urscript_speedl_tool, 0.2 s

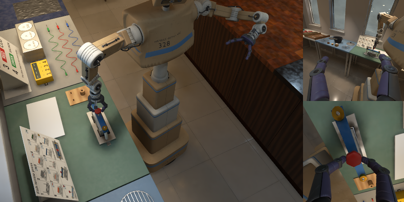R -288 1352 1002, -3 100 -1, -100 -3 -7, 35, tips 0 -26 146, 0 26 146. L 546 1079 1263, -69 14 -71, -72 -19 66, 126, tips 0 75 146, 0 -74 147. Base. Camera 1528, 2 78 62, 100 -3 0

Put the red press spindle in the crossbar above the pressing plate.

speedl(in_tool([0.002, -0.005, 0.000, 0.00, -0.07, 2.07]), a=5) # right
rq_move(214) # right
set_thumb([0.000, 0.000, 0.000]) # right
set_index([0.000, 0.000, 0.000]) # right
speedl(in_tool([0.000, 0.000, 0.000, 0.00, 0.00, 0.00]), a=5) # left
rq_move(0) # left
set_thumb([0.000, 0.000, 0.000]) # left
set_index([0.000, 0.000, 0.000]) # left
set_base([0.000, 0.000, 0.00])
